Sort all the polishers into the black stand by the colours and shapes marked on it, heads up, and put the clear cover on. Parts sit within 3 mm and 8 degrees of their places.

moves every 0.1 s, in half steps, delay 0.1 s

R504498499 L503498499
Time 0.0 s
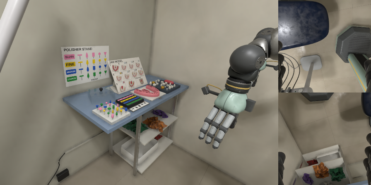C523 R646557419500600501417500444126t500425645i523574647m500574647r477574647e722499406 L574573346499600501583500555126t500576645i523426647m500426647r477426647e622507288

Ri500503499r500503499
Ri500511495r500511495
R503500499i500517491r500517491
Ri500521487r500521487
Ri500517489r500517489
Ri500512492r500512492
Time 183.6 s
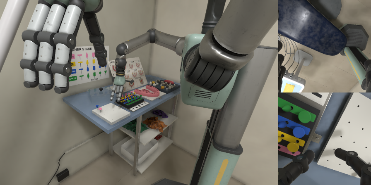C523 R476609480499600494479494402031t500474645i523600631m500524647r477602629e529510528 L477518312499600500528500596126t500576645i523426647m500426647r477426647e551452299

R426504428i500504496
R430504431i500503497
R434506437
R447504449499498502500
R463500465i500503498e473504454
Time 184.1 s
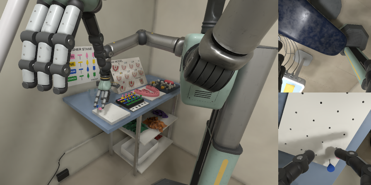C523 R455610461499600494480494402031t500475645i523600632m500524647r477602629e511513507 L477518312499600500528500596126t500576645i523426647m500426647r477426647e551452299

R482500484e486498472
R497498497i500503497
hold
hold
R504518501
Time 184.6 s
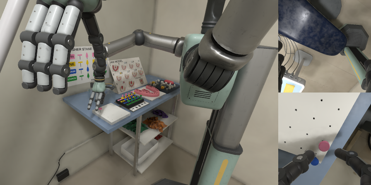C523 R450611456499600494481494402031t500475645i523602629m500524647r477602629e507513501 L476518312499600500528500596126t500576645i523426647m500426647r477426647e551452299

R504534501
R504534501
R501522503
R504512501
hold
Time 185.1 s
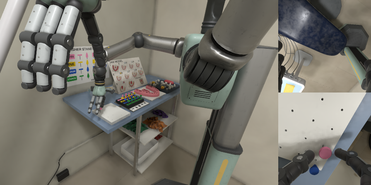C523 R450617456499600494481494402031t500475645i523603629m500524647r477602629e506517500 L476518312499600500528500596126t500576645i523426647m500426647r477426647e551452299

hold
hold
Rt500502500m500497500
R501498503t500506500m500494500
hold
Rt500505500m500494500
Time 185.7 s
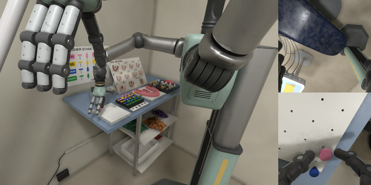C523 R450618456499600494481494402028t500476645i523603629m500522647r477602629e506517500 L476518312499600500528500596126t500576645i523426647m500426647r477426647e551452299

Rt500506500m500494500
Rt500505500m500494500
Rt500502499i500499501m500495498
Rt500505498i500495504m500490496r500495504
R502494501i500494505r500494505
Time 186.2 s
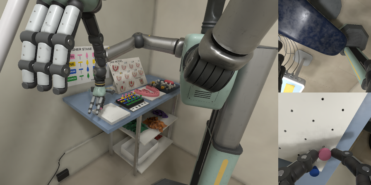C523 R450618456499600494481494402018t500481646i523603629m500517648r477602629e506517500 L476518312499600500528500596126t500576645i523426647m500426647r477426647e551452299

R502472501t500507497i500494505m500490496r500494505
R504446501i500494505r500494505
R508428509t500507498i500494505r500494505
R512424521i500493505r500493505
R528440545500498500500i500493504e528460536
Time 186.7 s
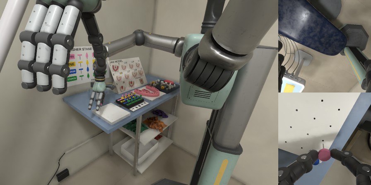C523 R451608457498600494481494402017t500481645i523594636m500516647r477594636e508512502 L476518312499600500528500596126t500576645i523426647m500426647r477426647e551452299

R543466570e543472558
R552486586498496499500i500496503r500497502e552486569
R556496589i500495503r500497502
R556498589501496498500
R554498587501496498500i500499500
